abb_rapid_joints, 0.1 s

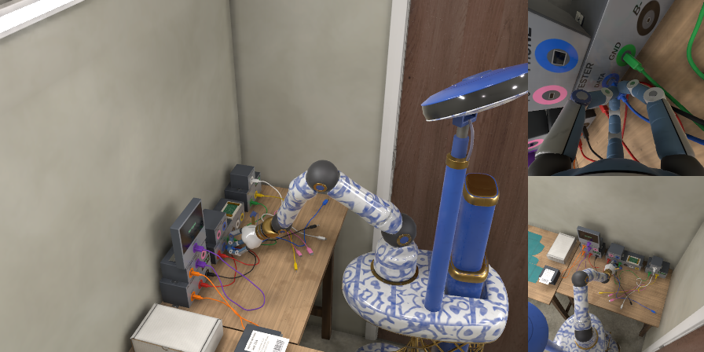R joints -19 42 -29 119 -16 -33 -149, 653 -54 874, 80 -8 -59, -59 8 -80, 3, tips 0 -3 143, 12 4 146, -12 4 146. Torso joints 507. Base. Camera 140 1453 2189, 20 -82 -54, -98 -21 -4
MoveAbsJ [-19.4,42.3,-28.7,119.5,-15.7,-33.4,-148.6], vmax, fine, tool0;
g_MoveTo 3.1;
Set_thumb [0.0,-3.4,143.5];
Set_index [12.1,3.9,146.3];
Set_middle [-11.9,4.0,146.2];
Set_torso [506.7];
Set_base [0.0,0.0,0.0];

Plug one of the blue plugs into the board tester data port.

MoveAbsJ [-19.3,42.5,-28.7,119.1,-15.7,-33.4,-148.5], vmax, fine, tool0;
g_MoveTo 2.5;
Set_thumb [0.0,6.4,137.5];
Set_index [-10.0,-5.7,132.4];
Set_middle [9.3,-5.4,132.3];
Set_base [0.2,0.0,0.0];
